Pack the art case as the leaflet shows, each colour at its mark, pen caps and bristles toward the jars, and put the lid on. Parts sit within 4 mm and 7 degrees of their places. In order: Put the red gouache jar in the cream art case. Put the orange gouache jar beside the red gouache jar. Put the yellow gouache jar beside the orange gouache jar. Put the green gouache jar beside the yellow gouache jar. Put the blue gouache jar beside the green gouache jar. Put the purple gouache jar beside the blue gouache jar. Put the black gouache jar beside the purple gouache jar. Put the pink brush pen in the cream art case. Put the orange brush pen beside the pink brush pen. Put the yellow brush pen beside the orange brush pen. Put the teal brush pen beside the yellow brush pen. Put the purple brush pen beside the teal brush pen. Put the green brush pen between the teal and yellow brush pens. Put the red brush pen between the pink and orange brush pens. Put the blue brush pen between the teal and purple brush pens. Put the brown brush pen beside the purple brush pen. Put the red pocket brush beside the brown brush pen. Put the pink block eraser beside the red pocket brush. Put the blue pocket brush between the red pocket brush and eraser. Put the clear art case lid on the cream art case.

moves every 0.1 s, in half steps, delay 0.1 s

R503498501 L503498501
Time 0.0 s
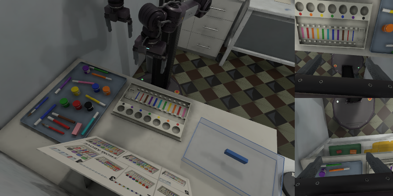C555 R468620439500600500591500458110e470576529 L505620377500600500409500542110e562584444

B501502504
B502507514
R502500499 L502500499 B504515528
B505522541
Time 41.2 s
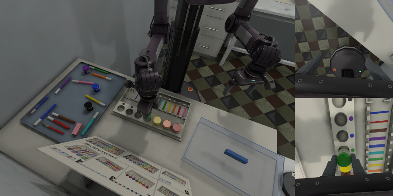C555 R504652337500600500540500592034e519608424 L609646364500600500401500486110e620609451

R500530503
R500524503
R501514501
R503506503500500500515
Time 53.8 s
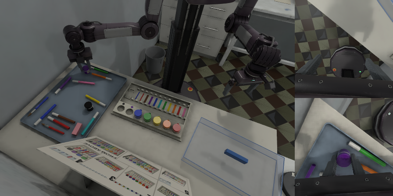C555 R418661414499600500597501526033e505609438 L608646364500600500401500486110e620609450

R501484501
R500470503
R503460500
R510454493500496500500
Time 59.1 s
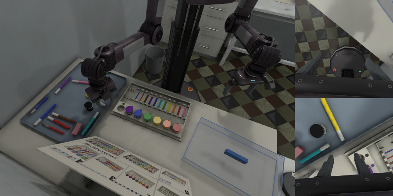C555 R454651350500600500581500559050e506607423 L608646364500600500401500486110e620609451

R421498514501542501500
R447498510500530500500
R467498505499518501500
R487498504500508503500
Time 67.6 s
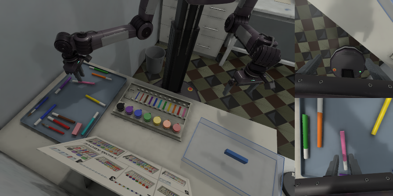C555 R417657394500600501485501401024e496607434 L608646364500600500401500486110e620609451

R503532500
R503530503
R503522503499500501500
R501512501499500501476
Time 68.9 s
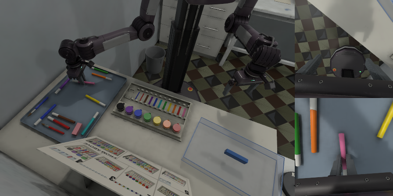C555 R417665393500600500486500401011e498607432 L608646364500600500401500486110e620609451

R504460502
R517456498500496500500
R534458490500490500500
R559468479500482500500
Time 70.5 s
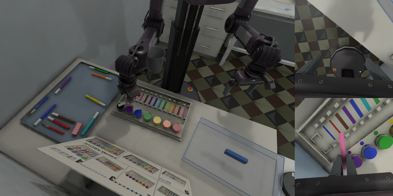C555 R487653355499600500555501417011e512610442 L609646364500600500401500486110e620609450

R626498475499468499500
R628498487499468499500
R626498494499468499500
R626498494500466500500
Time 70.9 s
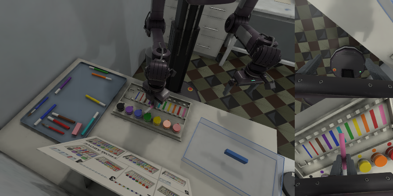C555 R515653351499600500574500433011e513610440 L609646364500600500401500486110e620609450

R624498491500466500500
R608498486499468499500
R592498482500474497500
R565498485501482499500
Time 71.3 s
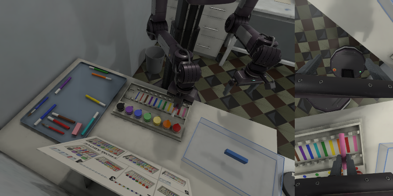C555 R541653348499600500589501454011e516610435 L609646364500600500401500486110e620609451

R539498489500488500500
R517498495499494499500
hold
hold
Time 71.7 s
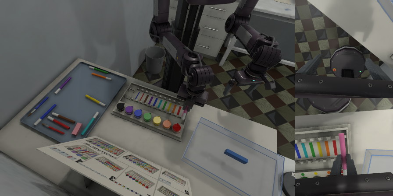C555 R548653345500600500592500460011e519609430 L609646364500600500401500486110e620609451

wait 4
R499500501
hold
hold
R500498503
hold
R500500503499500501500
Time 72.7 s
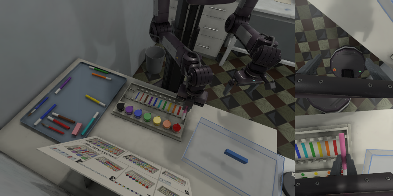C555 R548653345500600500592500460011e519609431 L609646364500600500401500486110e620609451

R500504503494500503500
R500510503490500504500
R500518503488500505500
R500522503490500504500
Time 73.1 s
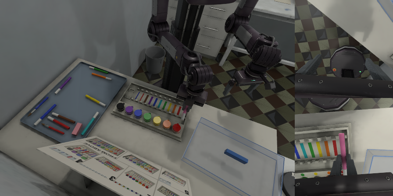C555 R548655345498600495592500460011e517609432 L609646364500600500401500486110e620609451

R498524504494500503500
R501520504
R501514504503500497500
R501508504507500496500
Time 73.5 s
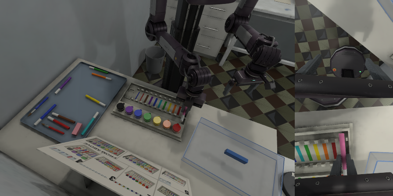C555 R548660346496600492592500460011e514610433 L609646364500600500401500486110e619609451

R503506503510500496500
R501502501510500496500
R501500501507500496500
R499498501504500499515
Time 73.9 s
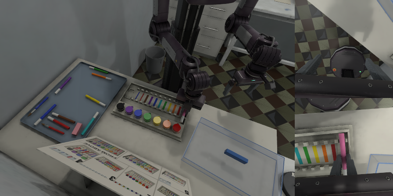C555 R548661346500600499592500460011e518609433 L609646364500600500401500486110e620609451

R500498503500500500504
R499496501500500500500
R499492501
R501484501
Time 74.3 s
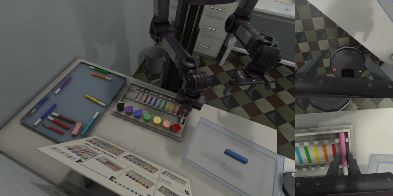C555 R548661346500600500592500460026e519609432 L609646364500600500401500486110e620609451

R501474501
R491468505
R477466510
R455472516500500500509
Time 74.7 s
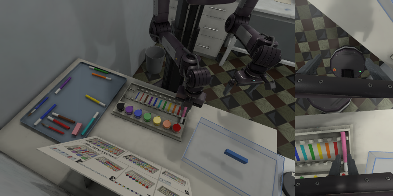C555 R547655347500600500592500460015e519609432 L609646364500600500401500486110e620609451

R430482518
R404490516500502500500
R387496512500508500500
R379498509500516500500
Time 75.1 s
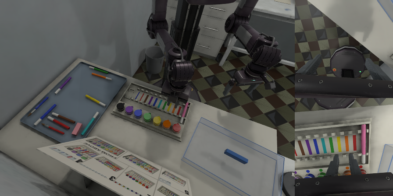C555 R529652350500600500591500459024e516610438 L609646364500600500401500486110e619609451

R374498506500524503500
R375500510500534503500
R376500518500544500500
R377498527500548500500
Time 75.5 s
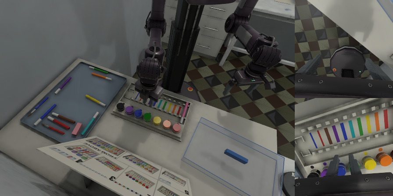C555 R501652352500600500580500440024e515610441 L609646364500600500401500486110e619609450

R380498538501550501500
R384498548500552503500
R388498555500552503500
R393498567501550501500
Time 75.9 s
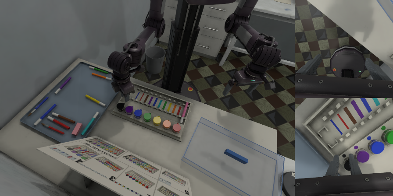C555 R475652361500600500552500414024e513610442 L608646364500600500401500486110e619609450

R400498574500550500500
R409498584500552500500
R420498594501554501500
R431500600501556501500
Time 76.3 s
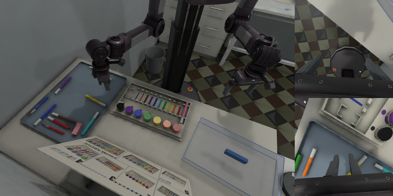C555 R453652378501600500514500401024e512610444 L608646364500600500401500486110e619609450

R444502605500558503500
R458506597501552501500
R473510578501542501500
R485512552500528500500
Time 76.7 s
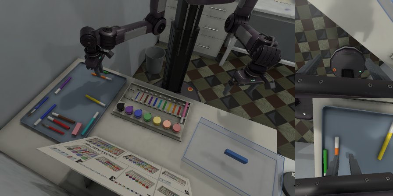C555 R441653399500600500474500404024e514610449 L609646364500600500401500486110e619609450

R493512528500514500500
R498508510501506501500
R501502504
hold
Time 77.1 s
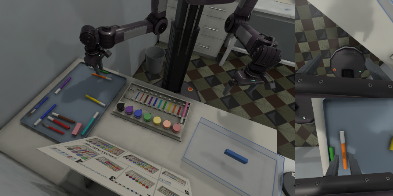C555 R440655404500600500464500407024e516610449 L609646364500600500401500486110e620609450

hold
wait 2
R501504501
R501512501
R503520500
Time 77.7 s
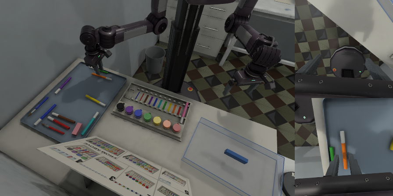C555 R440656405500600500464500407024e516610450 L609646364500600500401500486110e619609450

R501528501
R501532501
R501530501
R501522501
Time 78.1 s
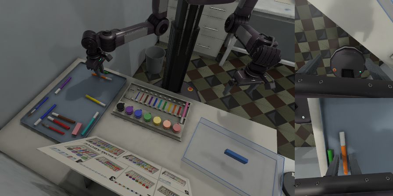C555 R440662404500600500464500407024e517610447 L609646364500600500401500486110e619609450

R503512503500500500476
R503506503
R501500501
hold
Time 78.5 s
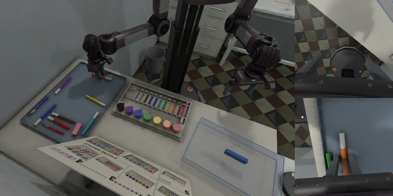C555 R440666404500600501464501407020e518610446 L609646364500600500401500486110e619609450

hold
hold
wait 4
R501494501e492500500
R501486501e489500502
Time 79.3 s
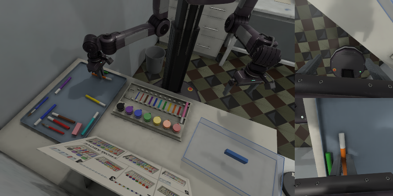C555 R440666404500600501464501407011e518610446 L609646364500600500401500486110e619609450

R501474501e488500511
R501462501e485500516
R503458497499490501500e488498516
R506456486496478504500
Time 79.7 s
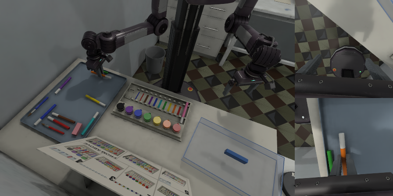C555 R440661404500600501464500407011e516610448 L609646364500600500401500486110e620609450

R510462469494458508500
R515470454495438512500
R523478439495420518500
R529486428493408522500
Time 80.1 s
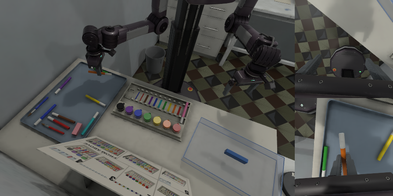C555 R442653397494600496495496400011e517610450 L609646364500600500401500486110e620609450

R539490424494404524500
R547490423497402524500
R555492424500402521500
R565494426503402519500
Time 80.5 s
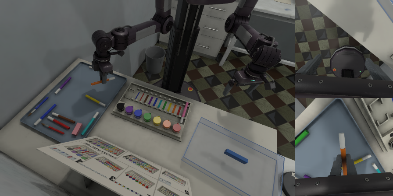C555 R450650381484598485564499423011e523609450 L609646364500600500401500486110e620609450

R574496430506402516500
R583496434508402515500
R591498440508402515500
R595498447508402515500
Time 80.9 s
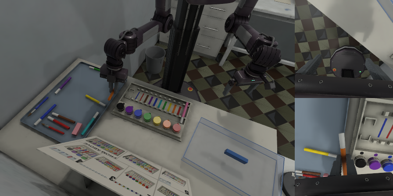C555 R466650364485596478599512488011e523609452 L608646364500600500401500486110e620609450

R597498456508402515500
R600498461506402516500
R601498468505400517500
R600498477505402517500
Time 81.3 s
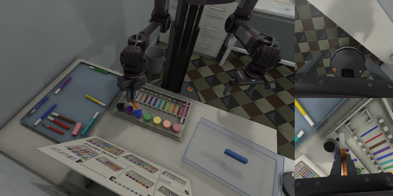C555 R487650353492596475577522560011e520609451 L609646364500600500401500486110e620609450

R597500485505402517500
R594500491508402517500
R589502498512404516500
R586506503516402515500
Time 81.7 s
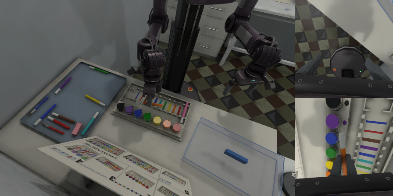C555 R509650349497597475510525596011e518610449 L609646364500600500401500486110e620609450

R582508507518402514500
R576506510519404512500e539496457
R566506511519410510500e540494458
R556506509518420505500e533494465
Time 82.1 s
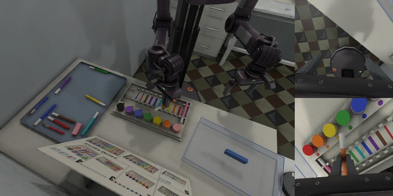C555 R527652350501599488439510578011e525609440 L609646364500600500401500486110e620609450

R541504506514442504500e515496478
R525500507508464503500e503498489
R511500506504480502500e500500494
hold
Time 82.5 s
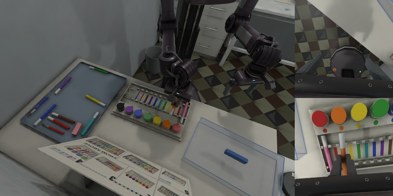C555 R536653351500600500410500543011e530609436 L609646364500600500401500486110e620609451

hold
hold
R500502500496500501500
R500508500491500502500
